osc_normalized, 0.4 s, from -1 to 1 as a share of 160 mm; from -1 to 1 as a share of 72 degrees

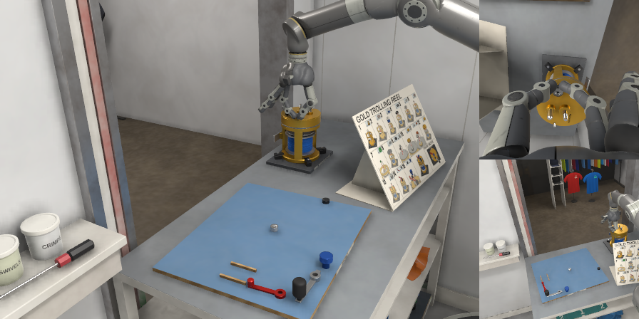R 787 -18 1006, 0 1 -100, 100 5 1, 3, tips 0 -16 175, 30 117 163, 0 10 177, -30 115 164. Base. Camera 99 1320 1522, 52 -75 -41, -83 -55 -4

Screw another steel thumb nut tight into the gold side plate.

[0.003, 0.006, 0.003, 0.000, 0.000, 0.000, 0.46, 0.000, -0.058, 0.004, 0.000, 0.054, -0.040, 0.000, 0.066, -0.001, 0.000, 0.036, -0.029, 0.000, 0.000, -0.003]
